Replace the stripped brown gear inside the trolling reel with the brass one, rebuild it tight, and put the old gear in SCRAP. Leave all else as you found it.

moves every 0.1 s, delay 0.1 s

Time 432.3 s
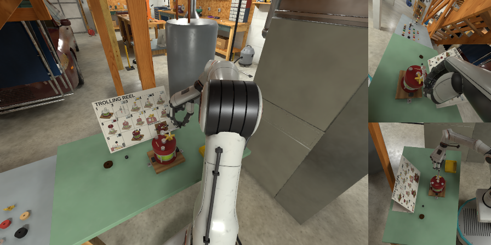C540 R495626400495600497400495499011t522551676i534582678m509583678r486561580l469560572e520541306

R500504499
R500502499
hold
hold
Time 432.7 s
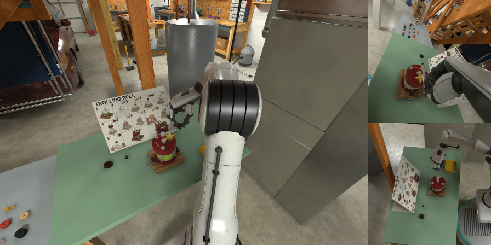C540 R496628400495600497400495499011t522551676i534582678m509583678r486561580l469560572e520541307

hold
R500502499
R500506499t500517495
R500507499
R500505499
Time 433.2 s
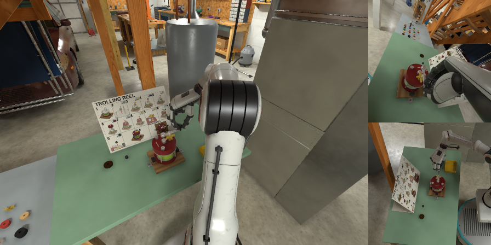C540 R496631400495600497400495499011t522551677i534582678m509583678r486561580l469560572e520542307

hold
hold
hold
hold
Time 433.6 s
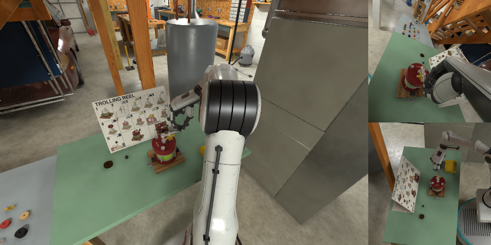C540 R496632400495600497400495499011t521551677i534582678m509583678r486561580l469560572e520542308

R500500499t500513496i499493498m500493497
Rt500504499i500498499m500497499
Rt500499500i500501500m500501500
Rt500499500i500502500
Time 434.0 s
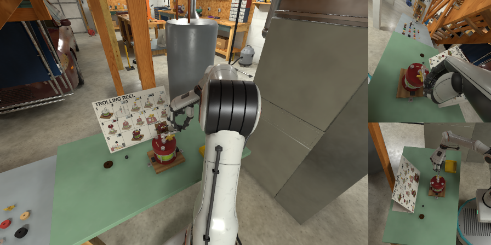C540 R496632400494600497400494499012t522550677i534582678m509584678r486561580l469560572e520542308

Rt500499500i499502500m500502500
Rt500498500i500502500m500502500
Rt500495500i500505500m500506500r500499502l500499502
Rt500491500i500509500m500509500r500498506
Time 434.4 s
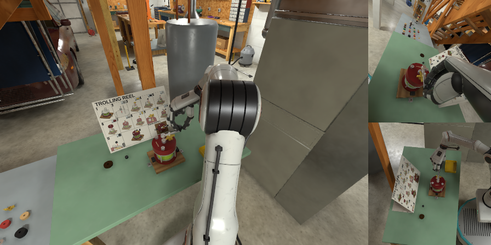C540 R496632400494600497400494499017t521547677i534585678m509586678r486561580l469560572e520542308

Rm500506500r500498505l501497507
Rr500498509l501498504
Rt500499500l501498507
R500496499r500499506l501499506
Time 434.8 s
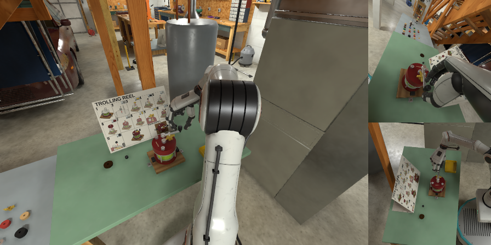C540 R496632400494600497400494499033t521539677i534594678m509594678r486558589l469557578e520542308

R500489499
R500483499r500500502l500500503
R500481499
R500484499
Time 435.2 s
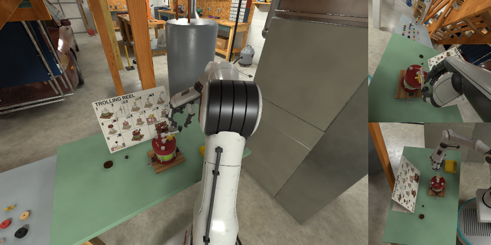C540 R495627400494600497400494499033t521539677i534594678m509594678r486557593l470556584e520541307

hold
R500498499
hold
hold
Ri500501501
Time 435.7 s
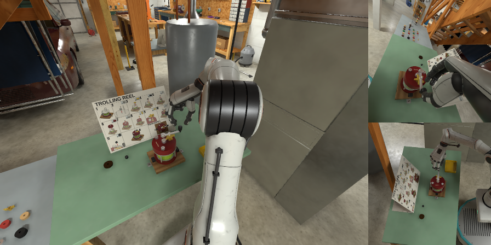C540 R496624400494600497400494499033t521539677i534594678m509594678r486557593l470556585e519541306

Rt500491502i499513503m499491493
Rt499472503i496531503m499474472
Rt501460501i492542499m499472451
Rt501460497i493536496m499482443
Rt501473495i496523495m501495461
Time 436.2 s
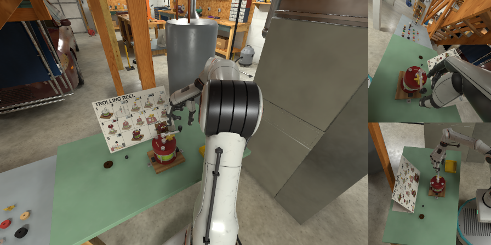C540 R496624400494600497400494499063t521512680i530626681m507567646r486557593l470556585e519541306

Ri495510497m502500482
Rm501500494
hold
R497499499t499508501i499496501
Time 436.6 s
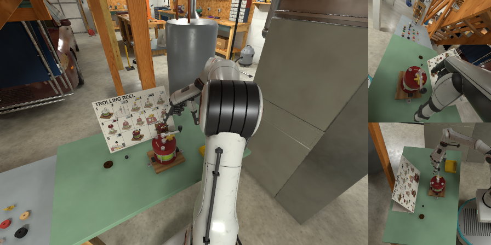C540 R496624400494600497400494499099t522485675i522648676m509562607r486557593l470556585e519541306

R490497498500499500500t500514501i500490502
R484496497t500515501i500485502
R479496496501499500500t500512500i500486500
R477496496501499500500t500512500i500489500
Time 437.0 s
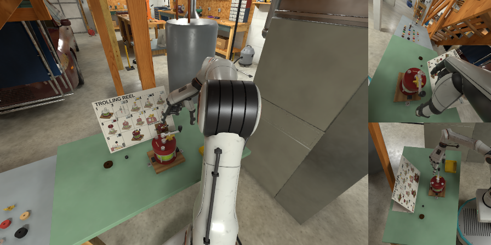C540 R492623399495600496400495498080t522499677i522637678m509562606r486557593l470556585e518541306

R477495496t500513500i500490500
R478495496500499500500t500513500i500488500
R477495496t500510499i500489500
R477495496t500509495i500489495
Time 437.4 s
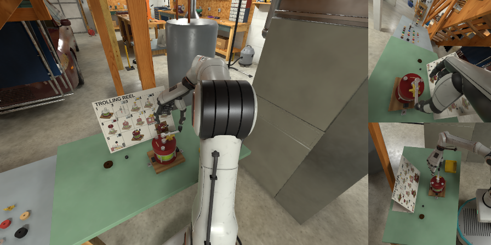C540 R481621398495600497400495497056t522514677i522621678m509562606r486557593l470556585e516540304

R477495495501499501500t500509488i500488486
R477496496t501509483i502488479
R477497496t500503491i502490485
R477497496500499500500t501504490i502490493
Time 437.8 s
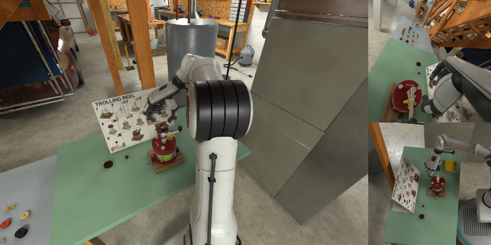C540 R471620397495600497400495496033t522528664i523603663m509562606r486557593l470556585e513540303

R477499496t501509494i501490499
R477501496501499501500t501512495i500495500
R478503495501499501500t501509499i500495500
R479504496501499501500t501505500
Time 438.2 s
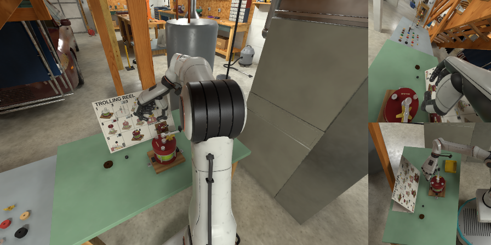C540 R460620395496600497400496494018t523537655i524592657m509562606r486557593l470556585e511540303

R479506496t501501500
R479508496500499501500t500501500
R480510496501499500500t500502500
R480512497501499500500t500500499i500497499
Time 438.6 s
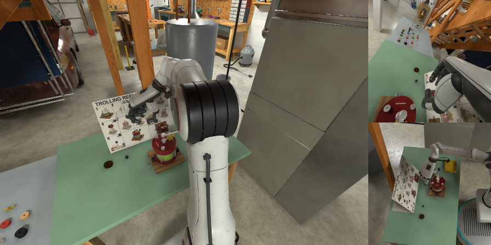C540 R451623394496600497400495493012t524542655i525590657m509562605r486557593l470556585e508540303

R482514497t500501500i500499500
R484515497501499501500t500502499i500498499
R486515496501499501500t501506498i501494498m500500496r500500497l501500497
R487517496t500501500i500499500m500501500r499500500l501500500
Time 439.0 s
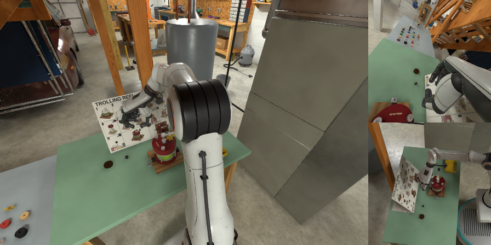C540 R442629393496600498400496491010t524544655i525589656m509562605r486557593l470556585e506541305

R487519497500499501500i500501501m500500501r500500501
R487519498r500500502
R488519498501499500500m500500501
R489519497
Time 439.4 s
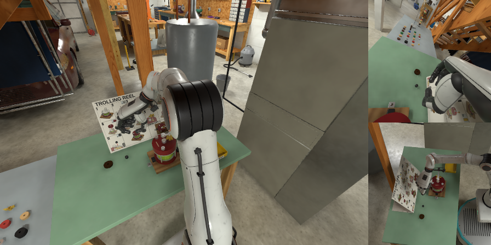C540 R436637392496600498401496490009t525545654i525588657m509562605r486557594l470556585e503543308

R489518497501499501500
R489519497501499501500
R489519498
R489519498
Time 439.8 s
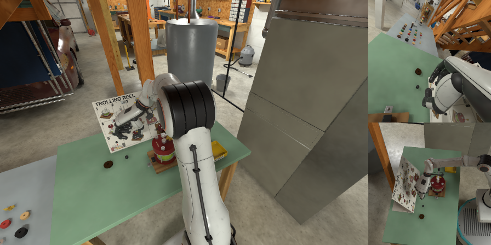C540 R431647391496600498401496488009t524545655i525588657m509562605r486557594l470556585e500545311

R489519497501499500500
R489518497
R489519497501499501500
R489520498501499501500
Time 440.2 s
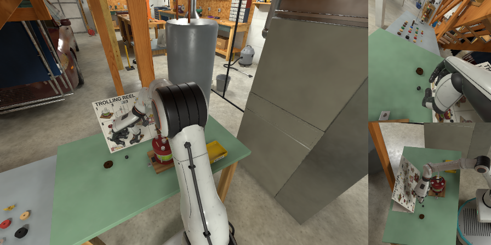C540 R425655390497600499401496487009t524545655i525588657m509562605r486557594l470556585e497547314

R489519498
R489517498501499500500
R490516497
R493512498
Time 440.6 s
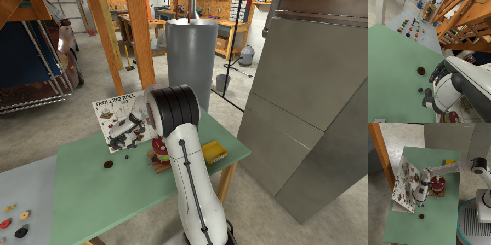C540 R420664389497600499401497485009t524545655i525588657m509562605r486557594l470556585e493550318

R497506499500500501500
hold
hold
hold
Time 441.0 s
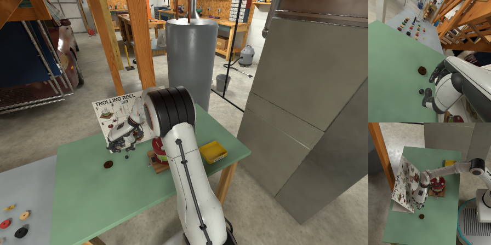C540 R418668389496600499401496485009t524545655i525588657m509562605r486557594l470556585e492552320

hold
R502507500
R503515500
R503521500
R502522500
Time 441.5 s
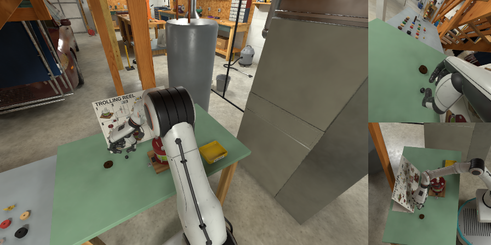C540 R418671389496600499401496485009t524545655i525588657m509562605r486557594l470556585e492553321

R502517499
R501509499t500503500i500497500
R501504500t500506500i500495500
Rt500505500i500495500
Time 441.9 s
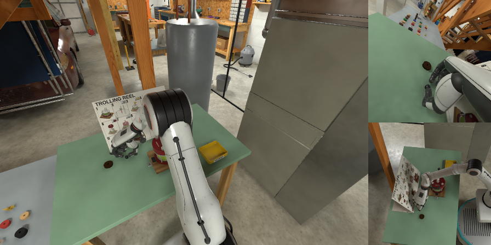C540 R419679389496600499401496485008t524545655i525588657m509562605r486557594l470556585e490555324

Rt500503500i501494500
Rt500502500i501494500
Rt500502500i501494499
Rt500499500i500499499
